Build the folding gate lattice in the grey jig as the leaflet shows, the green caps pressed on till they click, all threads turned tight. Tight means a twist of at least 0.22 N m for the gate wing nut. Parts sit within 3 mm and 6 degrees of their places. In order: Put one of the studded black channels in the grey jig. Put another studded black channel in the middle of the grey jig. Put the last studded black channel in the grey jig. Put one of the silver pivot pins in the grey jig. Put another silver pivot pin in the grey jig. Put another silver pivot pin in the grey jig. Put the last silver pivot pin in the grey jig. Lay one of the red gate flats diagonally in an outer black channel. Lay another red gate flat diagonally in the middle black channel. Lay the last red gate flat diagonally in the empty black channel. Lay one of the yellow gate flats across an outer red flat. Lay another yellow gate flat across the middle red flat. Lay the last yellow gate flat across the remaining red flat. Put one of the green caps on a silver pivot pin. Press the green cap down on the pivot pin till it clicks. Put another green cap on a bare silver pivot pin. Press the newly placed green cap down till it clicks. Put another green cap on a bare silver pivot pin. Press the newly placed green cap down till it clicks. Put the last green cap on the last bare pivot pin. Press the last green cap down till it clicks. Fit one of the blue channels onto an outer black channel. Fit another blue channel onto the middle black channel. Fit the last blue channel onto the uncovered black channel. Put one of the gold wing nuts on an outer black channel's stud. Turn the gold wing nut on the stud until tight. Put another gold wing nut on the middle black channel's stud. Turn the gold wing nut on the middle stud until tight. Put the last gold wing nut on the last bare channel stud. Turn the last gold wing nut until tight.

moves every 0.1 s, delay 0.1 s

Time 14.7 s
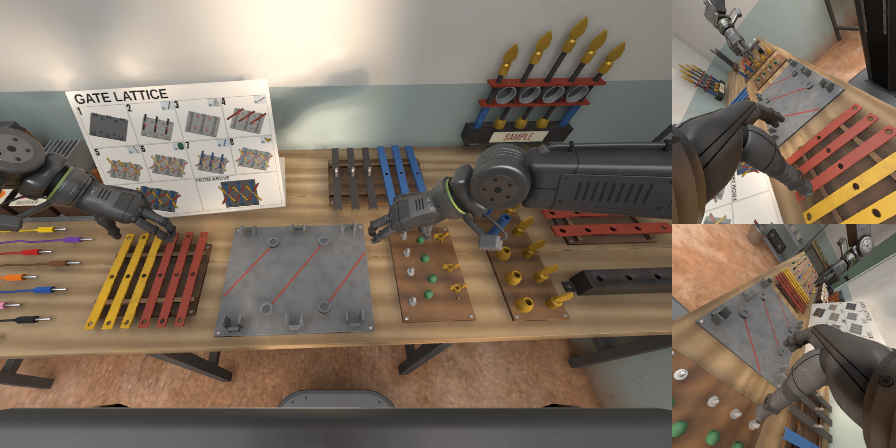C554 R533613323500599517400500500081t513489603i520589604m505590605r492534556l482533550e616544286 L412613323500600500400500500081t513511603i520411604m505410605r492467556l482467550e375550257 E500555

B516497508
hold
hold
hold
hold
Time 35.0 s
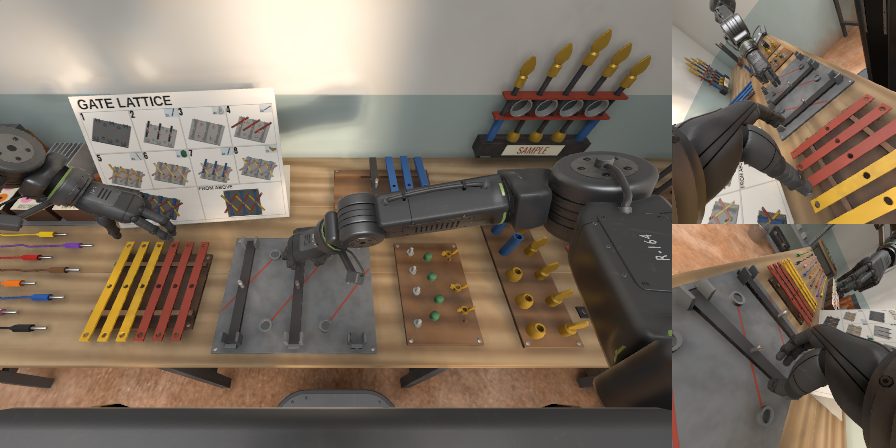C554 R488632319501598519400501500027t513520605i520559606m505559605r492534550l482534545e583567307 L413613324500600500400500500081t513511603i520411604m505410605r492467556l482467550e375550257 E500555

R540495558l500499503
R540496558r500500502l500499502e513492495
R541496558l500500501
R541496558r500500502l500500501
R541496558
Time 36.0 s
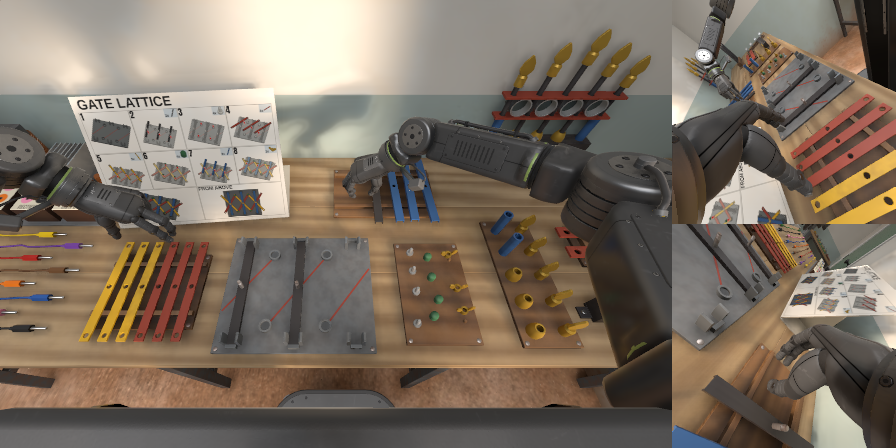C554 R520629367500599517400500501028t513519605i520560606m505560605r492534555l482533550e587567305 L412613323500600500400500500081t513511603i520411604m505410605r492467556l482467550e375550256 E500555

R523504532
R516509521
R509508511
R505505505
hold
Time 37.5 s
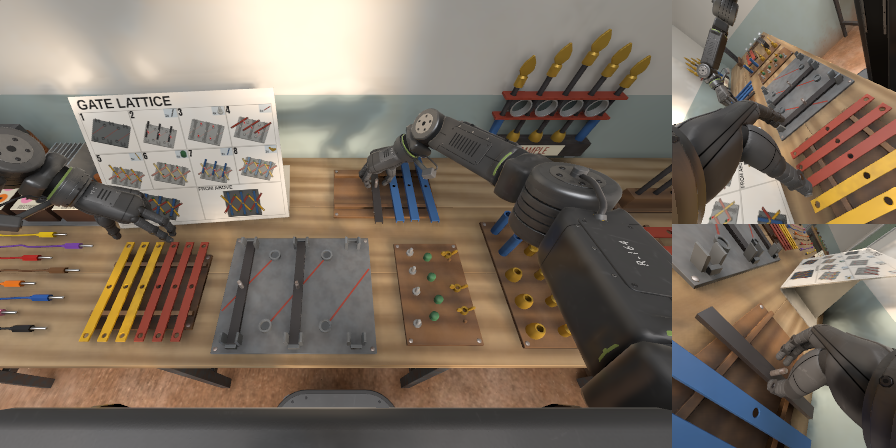C554 R529637380500598518400500500028t513519605i520560606m505560605r492534555l482533550e575573308 L412613323500600500400500500081t513511603i520411604m505410605r492467556l482467550e375550256 E500555

hold
hold
R501502498
hold
hold
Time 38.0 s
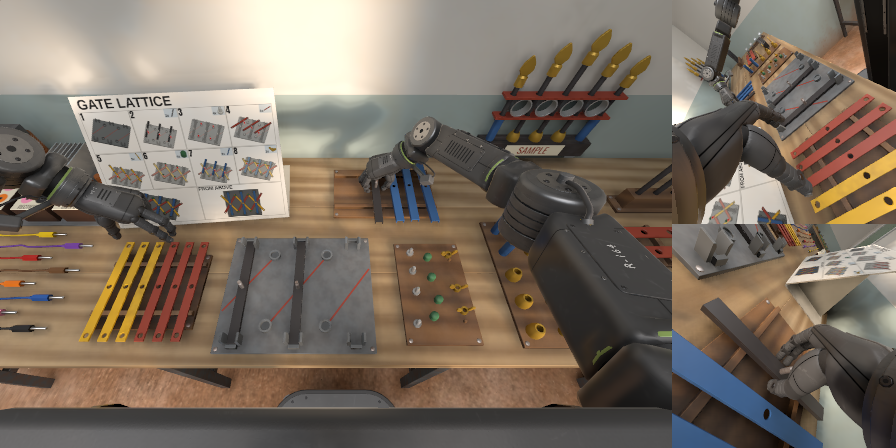C554 R529642380500598518400500499028t513519605i520560606m505560605r492534555l482533550e573575308 L412613323500600500400500500081t513511603i520411604m505410605r492467556l482467550e375550256 E500555

hold
R501498501500501500500t500504500i500496500m500497500
R501498502t500506500i500494500m500495500
R501498502i500494500m500495500
Rt500505500i500494500m500495500
Rt500505500i500493500m500495500
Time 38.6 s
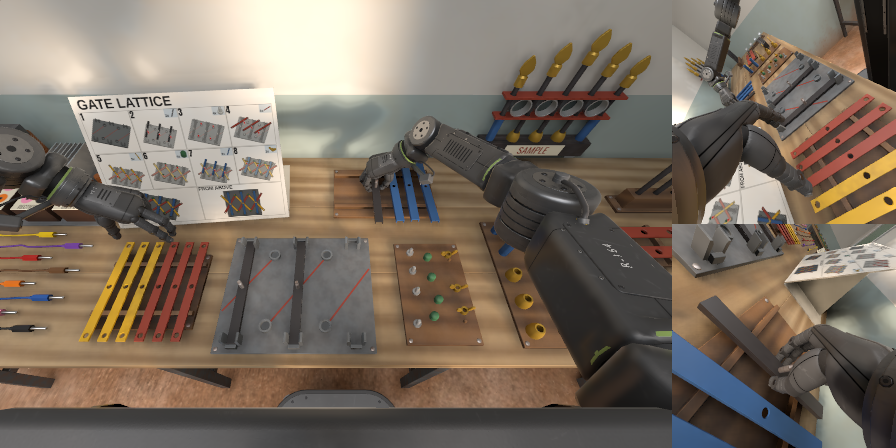C554 R529642381500598518400500500019t513523605i520555606m505556605r492534555l482533550e571576308 L412613323500600500400500500081t513511603i520411604m505410605r492467556l482467550e375550256 E500555

R501499499t500500499i500499500m500495500
Rt500506498i499496498m500498499
R501497498t501512497i499495498m500497498r500500498l500500498
R500486495t502517495i499493497m499496497l501500498
R498475488500500499500i499493498r500500498
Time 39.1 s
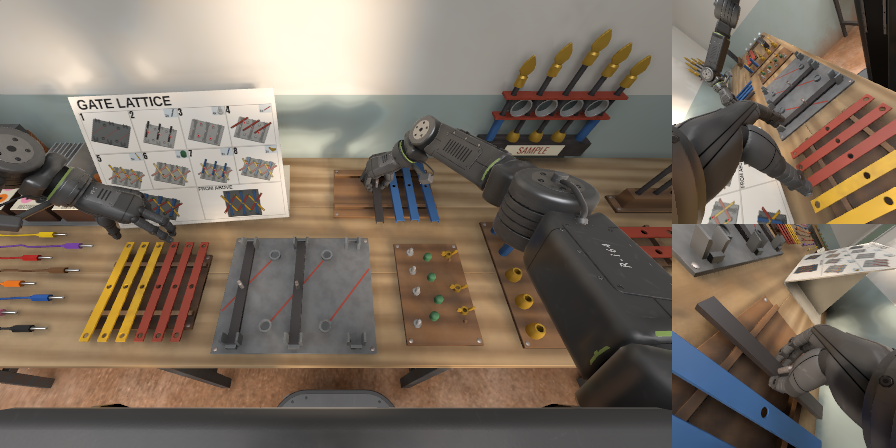C554 R529642381500598518400500500016t513524605i520552606m506553605r492534555l482533550e571576308 L412613323500600500400500500081t513511603i520411604m505410605r492467556l482467550e375550256 E500555

R494472471i499492497m499493497r499500498l501501498e544480492
R489475451t501514496r499500498e554478487
R486484435r500500498l500500498e554479483
R483491426499500501500e548482481
R482495423i498492498r500500498l500500498e539484482
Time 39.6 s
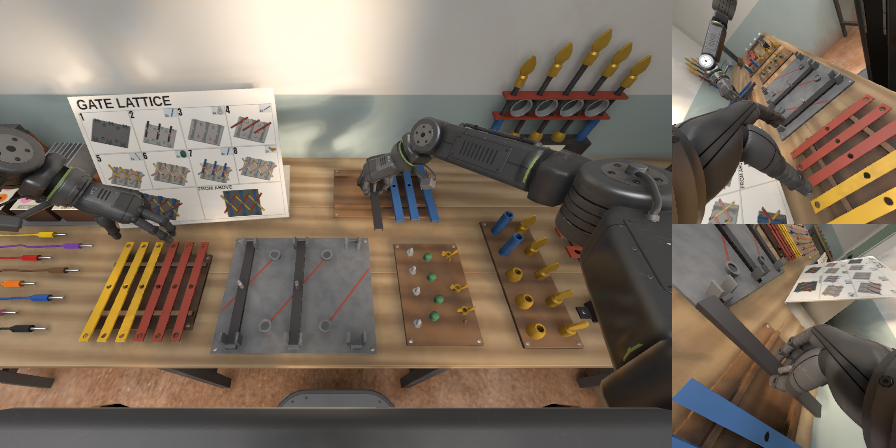C554 R526633367502598519400502501015t513525605i521553605m505553605r492534551l482533546e587568305 L412613323500600500400500500081t513511603i520411604m505410605r492467556l482467550e375550256 E500555

R482497423e531485484
R482498423e525486486
R482498423r500501498l500501498e519487489
R482498423
R482498425
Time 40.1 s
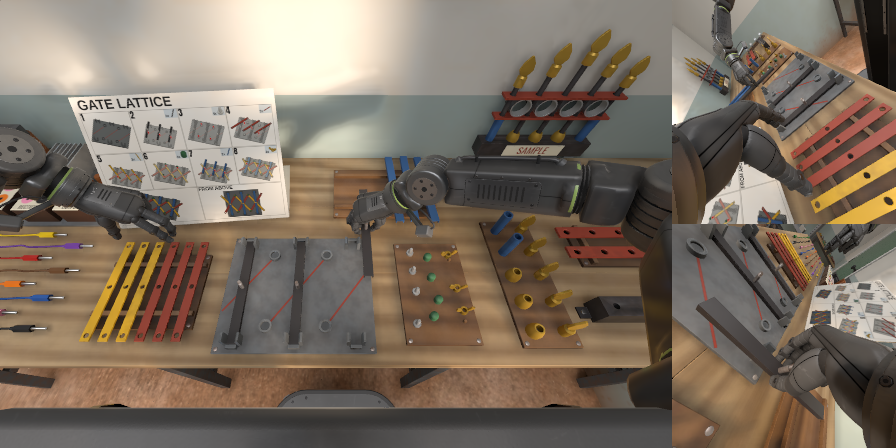C554 R519633341502598518400502501015t513525605i520553606m505553605r492534549l482534544e600562299 L412613324500600500400500500081t513511603i520411604m505410605r492467556l482467550e375550257 E500555

R483499431
R485501439m500494498r500501499l500501499
R489504452
R493508466
R496507480
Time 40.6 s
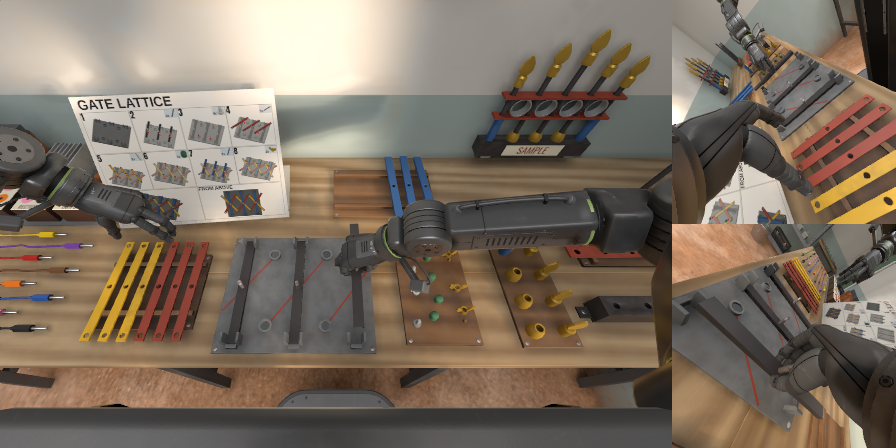C554 R512634315501598518400501501015t513525605i520553606m505553605r492536547l482535542e604565295 L412613324500600500400500500081t513511603i520411604m505410605r492467556l482467550e375550257 E500555

hold
hold
R500500497
hold
hold
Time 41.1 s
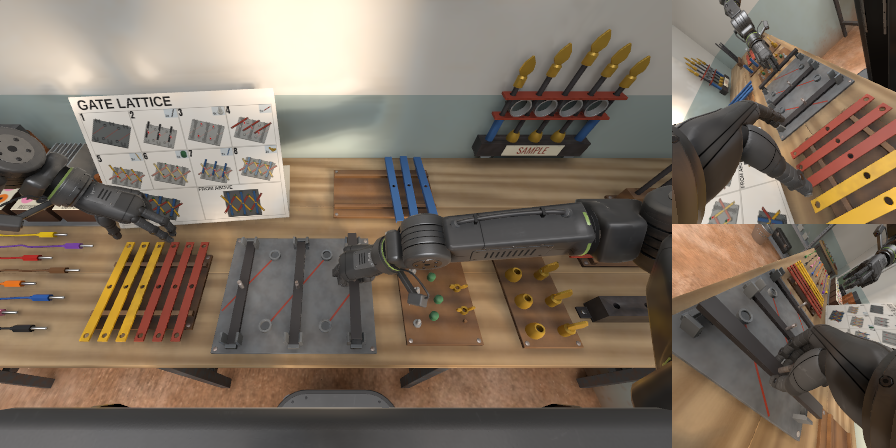C554 R511635311501598517400501501015t513525605i520553606m505553605r492536547l482535542e604568294 L412613324500600500400500500081t513511603i520411604m505410605r492467556l482467550e375550257 E500555

R502502499
R502505499
R502509499501501500500
R502513499
R501516498
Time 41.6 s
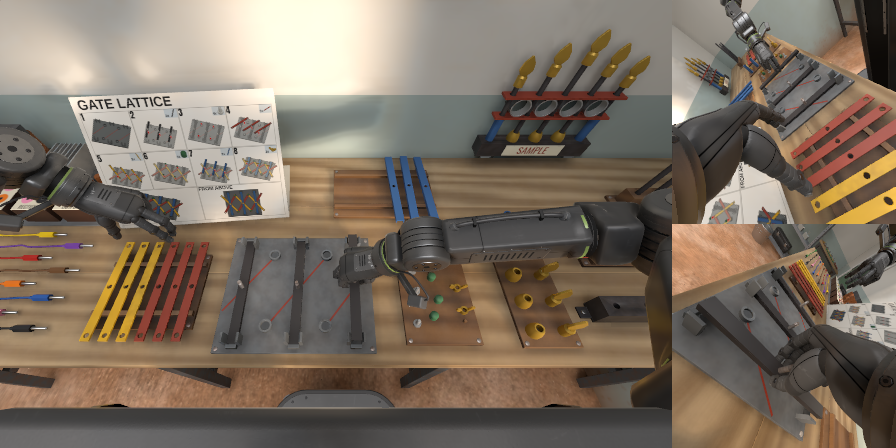C554 R512637311501598518400501501015t513525605i520553606m505553605r492536547l482535542e604569294 L412613324500600500400500500081t513511603i520411604m505410605r492467556l482467550e375550257 E500555

R501517498
R501515499
R501512499
R501508499
R501505499
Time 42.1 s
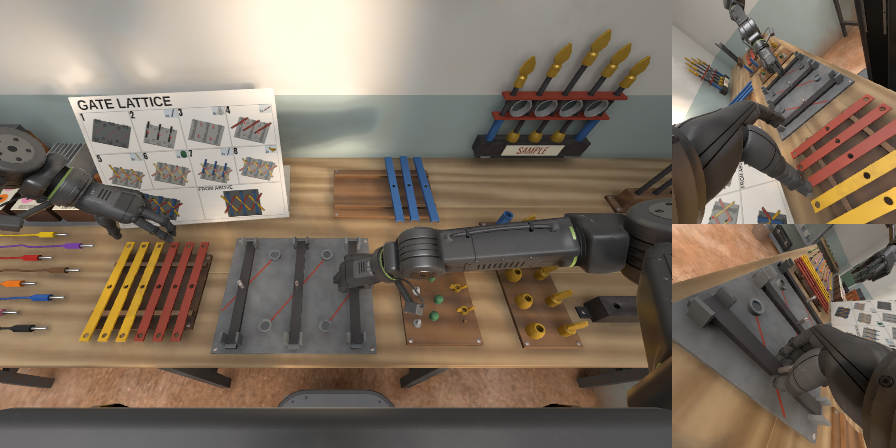C554 R512643311501598518400501501015t513525605i520553606m505553605r492536547l482535542e603572293 L412613324500600500400500500081t513511603i520411604m505410605r492467556l482467550e375550257 E500555

hold
hold
hold
R501500499t500507498i500496499m500497499
R501496499t500501500i501500500m500500501
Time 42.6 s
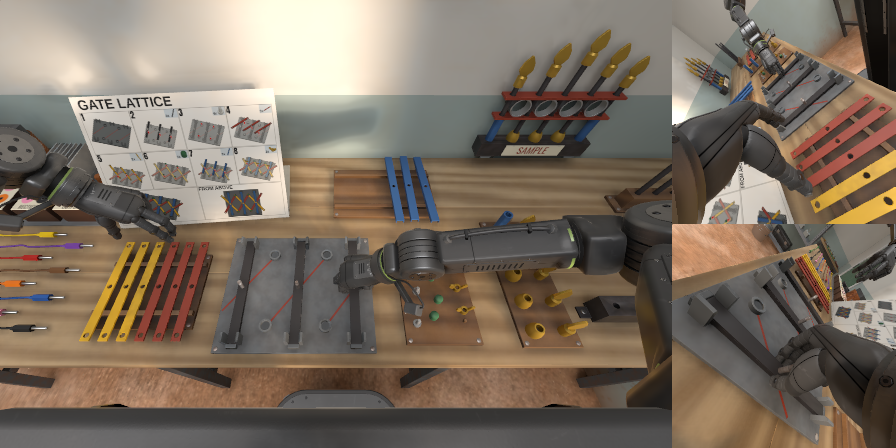C554 R512644311501598518400501501015t512525605i520553606m505553605r492536547l482535542e603573293 L412613324500600500400500500081t513511603i520411604m505410605r492467556l482467550e375550257 E500555

R501486499t500499500i500501500m500501500
R502473500t500499500i500502500m500502500
R509462505499500500500t500498500i499502500m500502499e509470502
R519458512497499500500t500496500i500506500m500505500r500500502l500499503e516460498
R533468521496499501500i500504500r500499503l500499502e519459492
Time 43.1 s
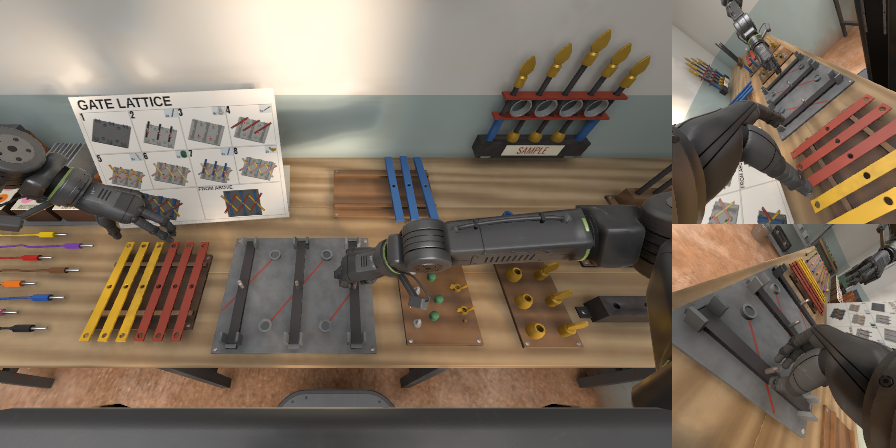C554 R513636312501598518400501501020t512523605i520555606m505555605r492536547l482535542e604569293 L412613324500600500400500500081t513511603i520411604m505410605r492467556l482467550e375550257 E500555

R545480529495500501500r500498506l501498505e522467485
R553491535494500501500l500499502
R557496538494500501500r500500503l501498503
R558498539494500501500r500500502l501499502
R558498538494500501500r500500502l501499502
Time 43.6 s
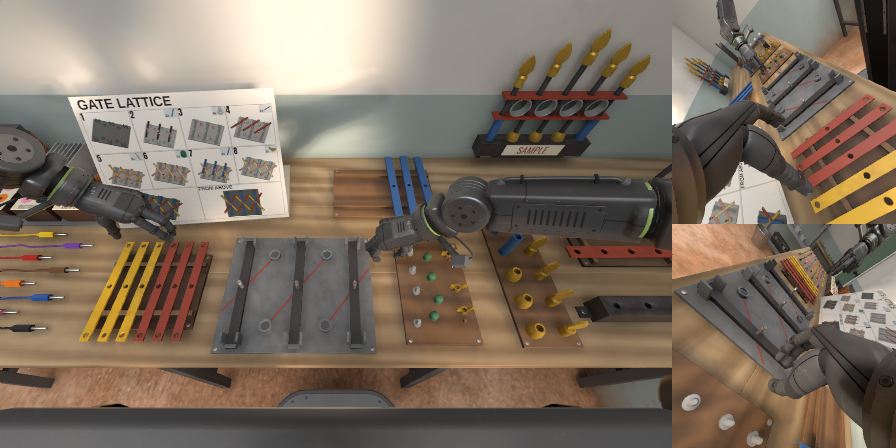C554 R531630324500599510400500501026t512520605i520558606m505559606r492534553l482533547e612557288 L412613324500600500400500500081t513511603i520411604m505410605r492467556l482467550e375550257 E500555

R557499538494500501500
R557499537494500500500l500500501
R557499537495500500500r500500501
R555500536495499500500e496503504
R549505531l500500501
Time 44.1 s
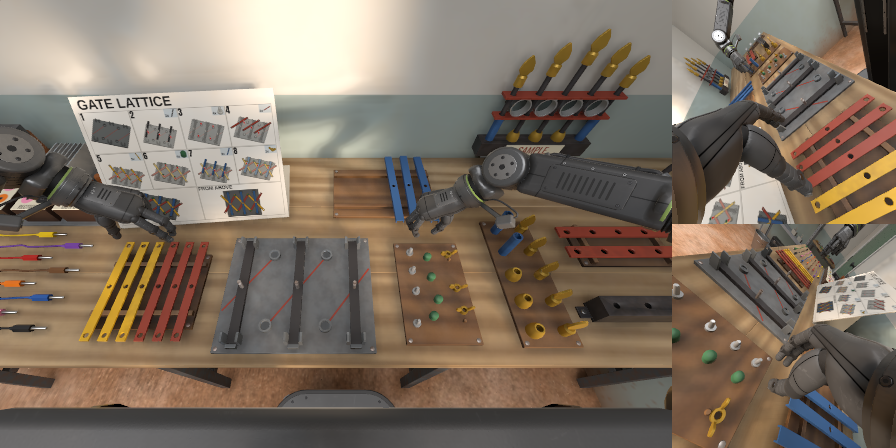C554 R553630339500600502400500501026t512520605i520558606m505559606r492534555l482532549e616559283 L412613324500600500400500500081t513511603i520411604m505410605r492467556l482467550e375550257 E500555

R540511525
R527517517500500500500
R515520509l500501500
R507516503
hold
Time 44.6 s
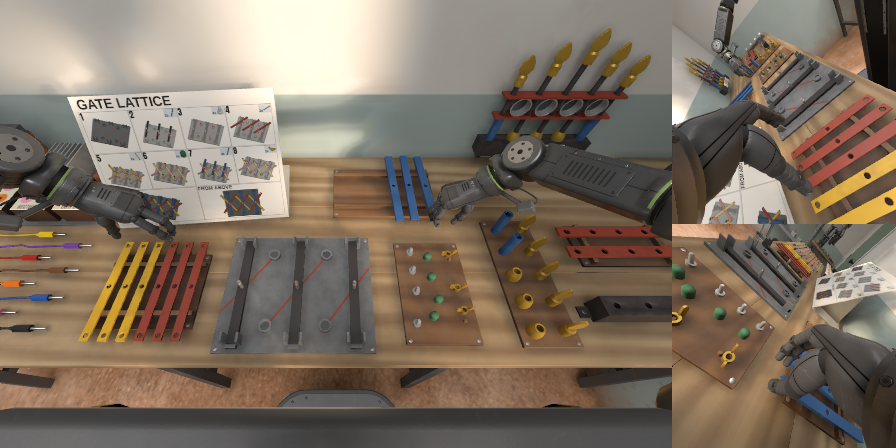C554 R566635347499600500400499500026t512520605i520558606m505559606r492534555l482533550e613562286 L412612324500600500400500500081t513511603i520411604m505410605r492467556l482467550e375550257 E500555

hold
hold
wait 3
R499500499
hold
hold
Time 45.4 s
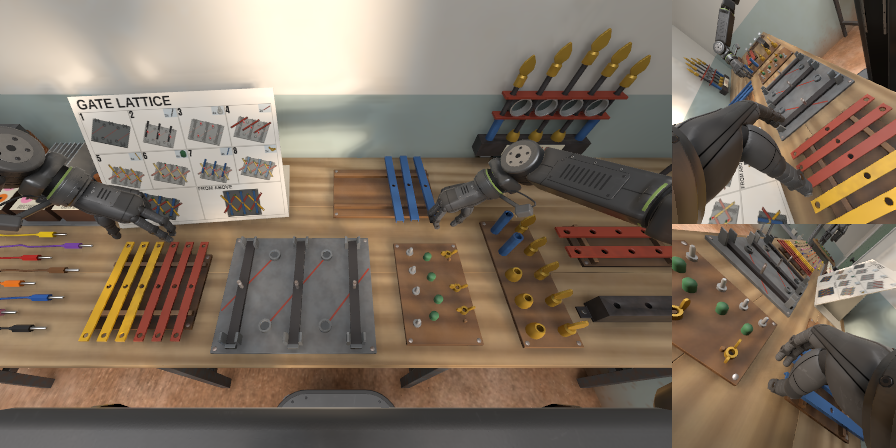C554 R566637347499600500400499500026t512520605i520558606m505559606r492534555l482533550e613564286 L412612324500600500400500500081t513511603i520411604m505410605r492467556l482467550e375550257 E500555

hold
R500499499 B499501500
B494508500
B486520500
B478532500
B473539500
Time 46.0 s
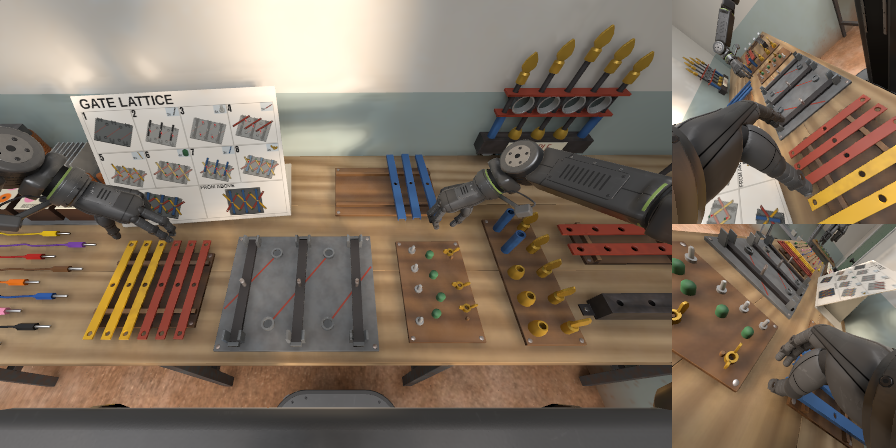C555 R565637347499600500400499500026t512520605i520558606m505559606r492534555l482533550e611563285 L412612323499600499400499500081t513511603i520411604m505410605r492467556l482467550e373550255 E500555

B472539500
B478531500
B487518500
hold
hold
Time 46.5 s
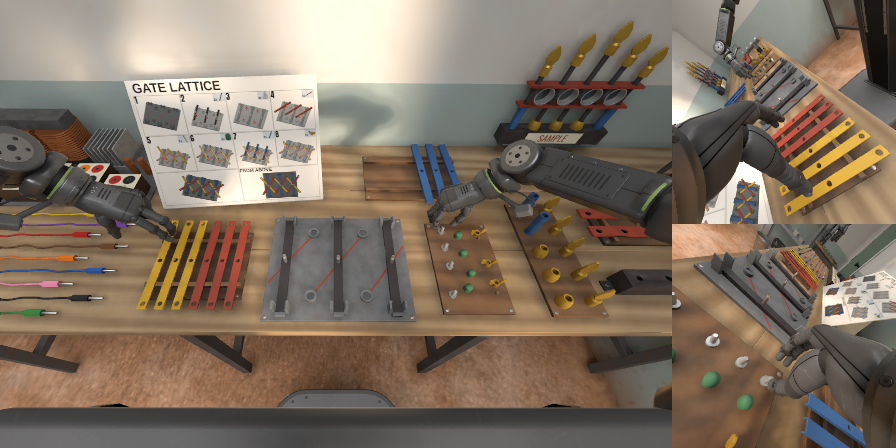C554 R567636348500600501400500500026t512520605i520558606m505559606r492534555l482533550e615564288 L413613324501600500400501500081t513511603i520411604m505410605r492467556l482467550e377550259 E500555

hold
hold
hold
hold
hold
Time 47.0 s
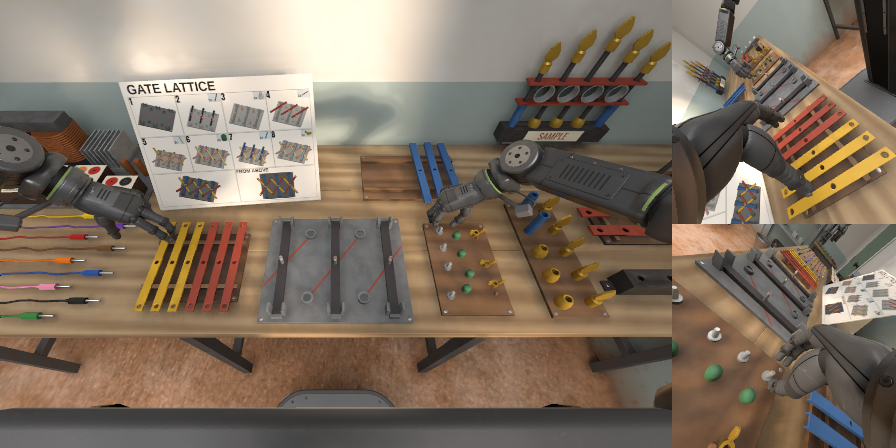C554 R566636347499600500400499500026t512520605i520558606m505559606r492534555l482533550e613564286 L412612323500600500400500500081t513511603i520411604m505410605r492467556l482467550e375550256 E500555

hold
R502502501t500504500i500496500m500496500
R503504501t501507499i499495499m500496499
R502507501t503526491i498486496m500488495r500500498l500500499
R501511500t500502499i500498499m500498499r499500500l500500501
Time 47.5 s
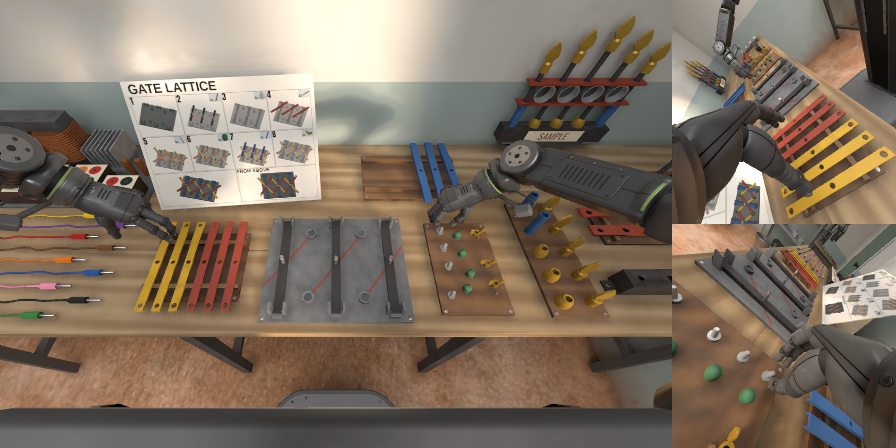C554 R566637348499600500400499500021t512523605i520556606m505556606r492534555l482533550e612564286 L412612324500600500400500500081t513511603i520411604m505410605r492467556l482467550e375550257 E500555

R501512500t501516494i499491497m500492497r500500499l500500499
R501512500t499489504i501505502m500503503r500500501l500500501
Rt500505499i500498500m500497500r500500499l500500499
Rt499487504i501506502m500504502r500500501l500500501
Rt499492502m500503501
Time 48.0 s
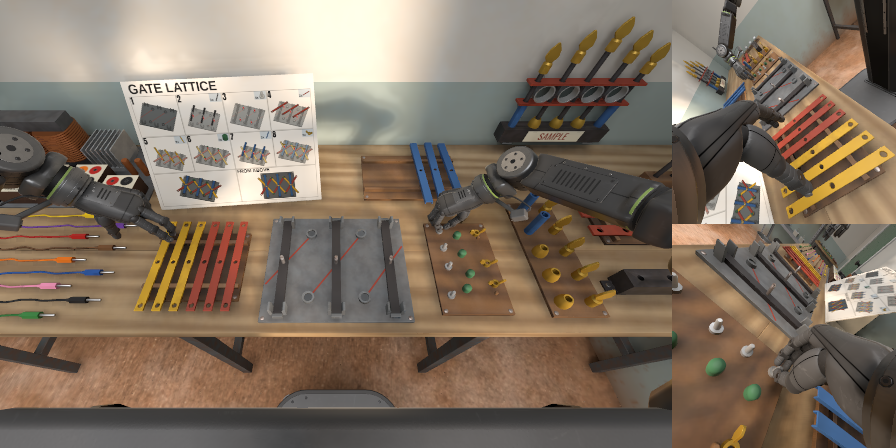C554 R567641348499600500400499500005t513533603i519550604m505551604r492534555l482533550e611566287 L412612324500600500400500500081t513511603i520411604m505410605r492467556l482467550e375550257 E500555

R500500499
hold
hold
R499501498t500506500i500495500m500495500
R499502498500500499500
R499502498i500495500m500495500
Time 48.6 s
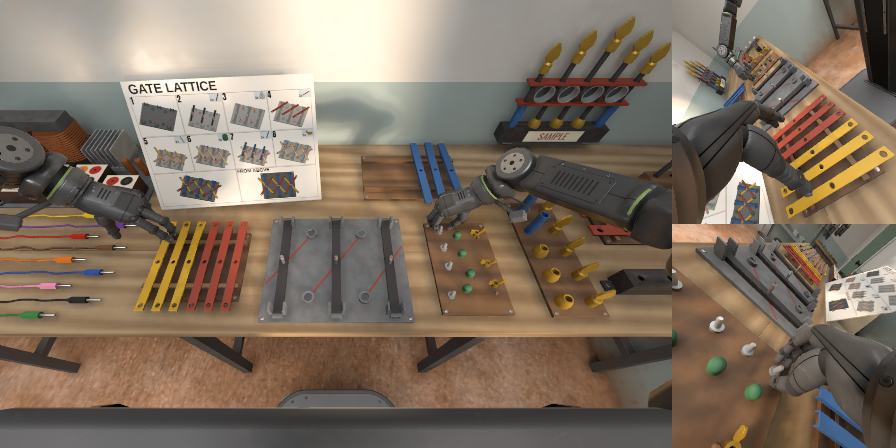C554 R567642348499600500400499500015t512525605i520553605m505553605r492534556l482533550e611567287 L412612324500600500400500500081t513511603i520411604m505410605r492467556l482467550e375550257 E500555

Rt500505500i500495500m500495500
Rt500505500i500495500m500495500
Ri500495500m500495500
Rt500502499i500498499m500499499
R500498499t500503498m500499498r500500499l501500499
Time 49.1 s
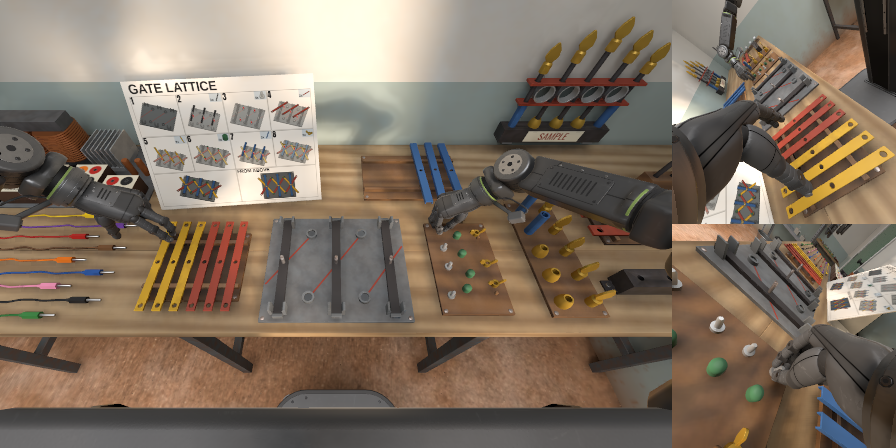C554 R566643348500600500400500500001t512532605i520546606m505546606r492534556l482533550e611567287 L412612324500600500400500500081t513511603i520411604m505410605r492467556l482467550e375550257 E500555

R497488499i499500499r500500498l501500498
R491477499
R474472499r500500498
R456475498e493486511
R441483497
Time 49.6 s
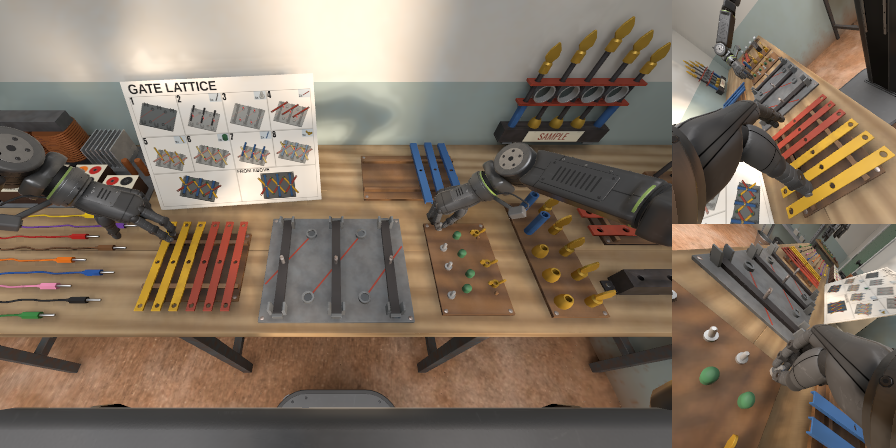C554 R564638348500600500400500500001t512533604i520546605m505547605r492534554l483533548e612565287 L412612324500600500400500500081t513511603i520411604m505410605r492467556l482467550e375550257 E500555

R432491497
R429496497
R428498496e468500527
R428499496e464499528
R428499496e460497529
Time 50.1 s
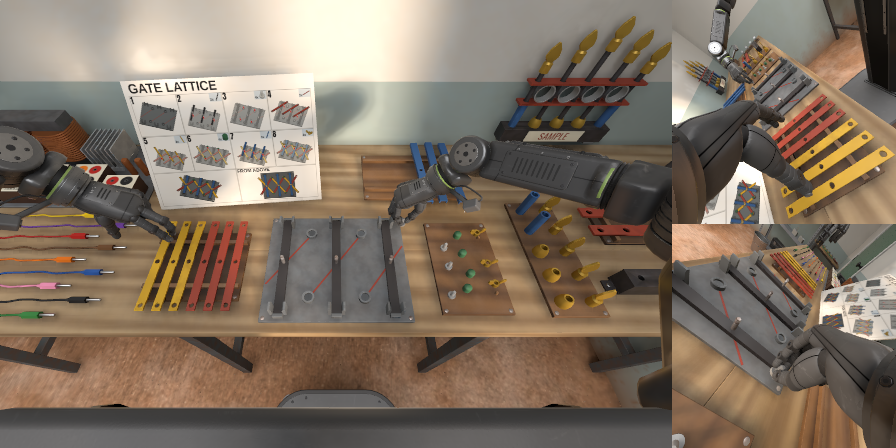C554 R541633347501600500400501500001t512533604i520546605m505547605r492534553l483533548e604562296 L412612324500600500400500500081t513511603i520411604m505410605r492467556l482467550e375550257 E500555

R427499496
R428499496
R428499496
R430499497e447501522
R436501497e449502518
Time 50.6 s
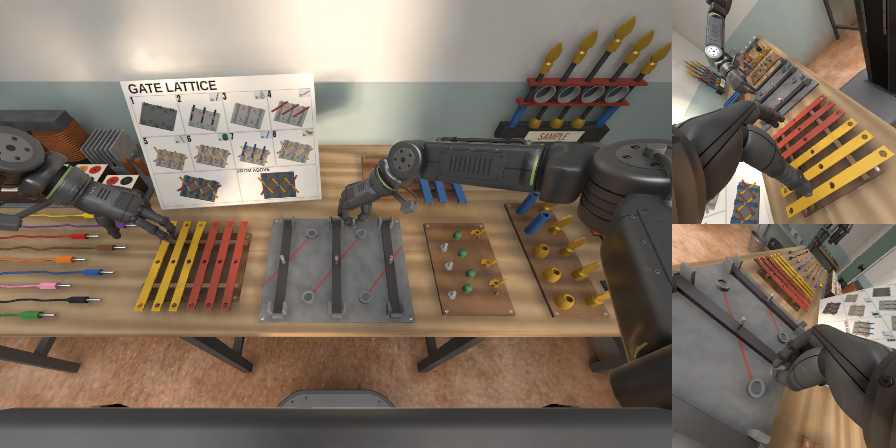C554 R513634347501600500400501500001t512533604i520546605m505547605r492534553l483533548e587562306 L412612323500600500400500500081t513511603i520411604m505410605r492467556l482467550e375550256 E500555

R445504497e453504514
R460510497
R474514498
R487512498
hold
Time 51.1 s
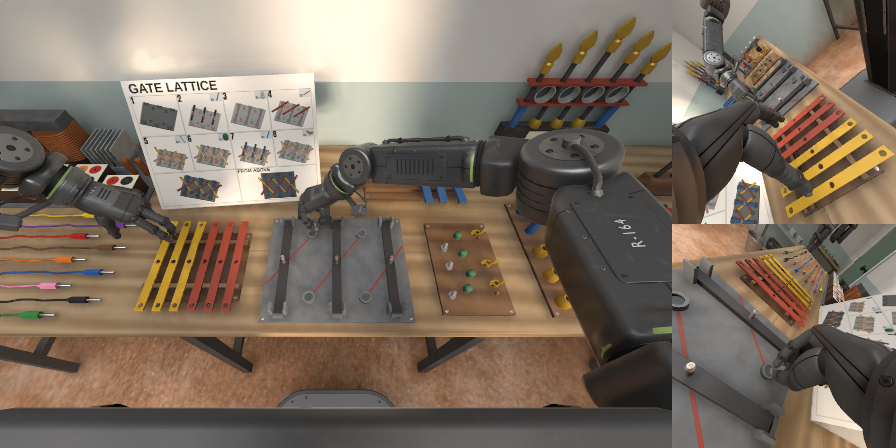C554 R490636346501600500400501500001t512533604i520546605m505547605r492534553l483533548e571564312 L413612323500600500400500500081t513511603i520411604m505410605r492467556l482467550e375550256 E500555

hold
hold
hold
R501501499
R501503499
R501506499
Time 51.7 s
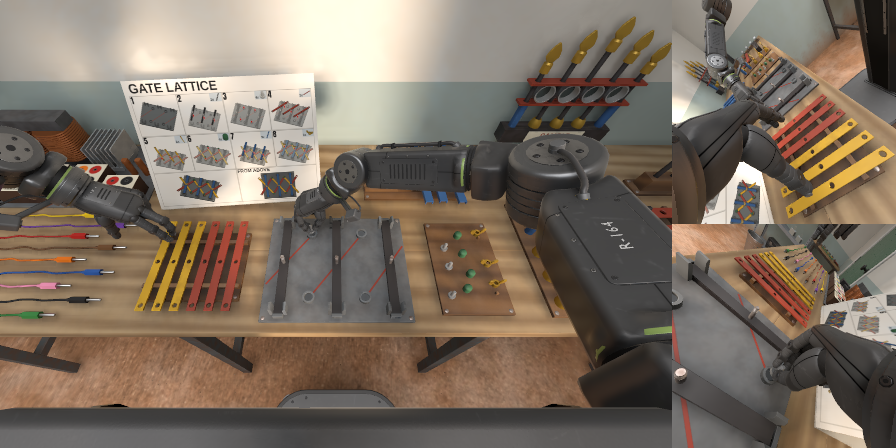C554 R488638346500600500400500500001t512533604i520546605m505547605r492534553l483533548e569565312 L413612323500600500400500500081t513511603i520411604m505410605r492467556l482467550e375550256 E500555

R501507499
R501506499
hold
hold
hold
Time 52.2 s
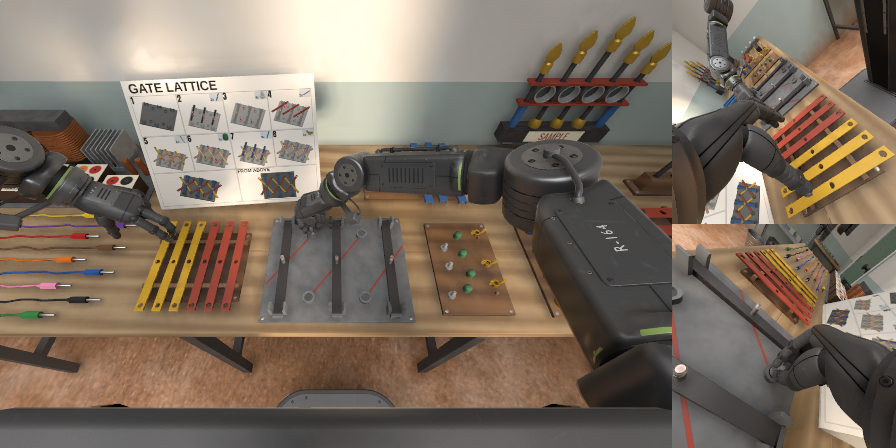C554 R488641346500600500400500500001t512533604i520546605m505547605r492534553l483533548e569567311 L413612323500600500400500500081t513511603i520411604m505410605r492467556l482467550e375550256 E500555

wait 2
R501501499t500501500m500499500
R501502499i500499500
R501502499t500499500i500501500m500501500
R501501499t500499500i500502500
Rt500498500i500503500m500502500
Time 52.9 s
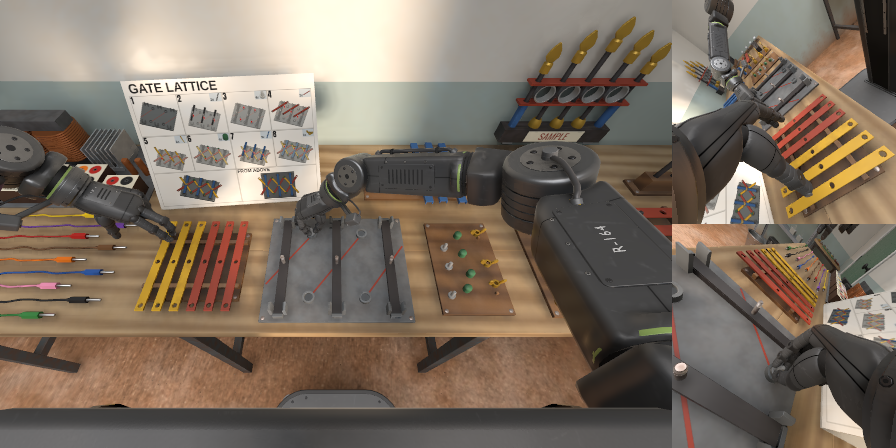C554 R488641346500600500400500500002t512532604i520546605m505547605r492534553l483533548e568568311 L413612323500600500400500500081t513511603i520411604m505410605r492467556l482467550e375550256 E500555

Rt500497500i500503500m500503500
Rt500495500i500505500m500505500
R501497499i500505500r500500501l500500501
R504487499m500503500r500500502
R509476498t500498500
